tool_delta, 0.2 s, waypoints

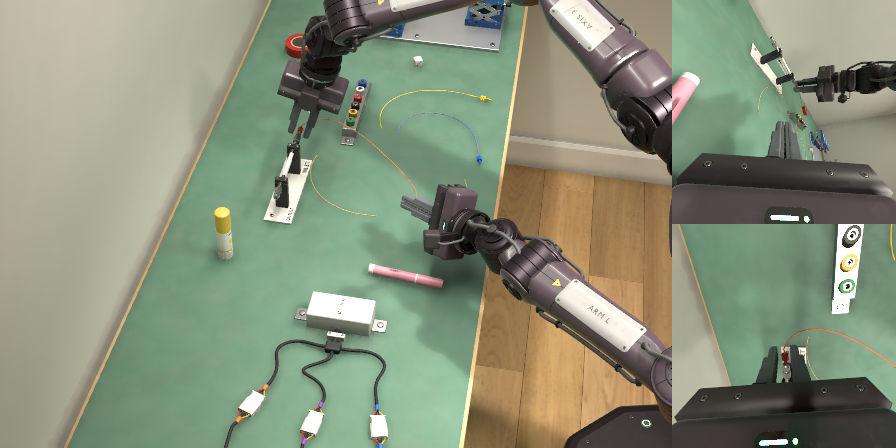R -60 1243 1567, -25 97 5, 95 26 -19, 17. L 124 1225 1350, -61 25 75, 18 -88 45, 0. Camera 1305, 0 69 73, 100 0 0

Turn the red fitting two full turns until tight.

R499500500519500500500 L500500500500500500503
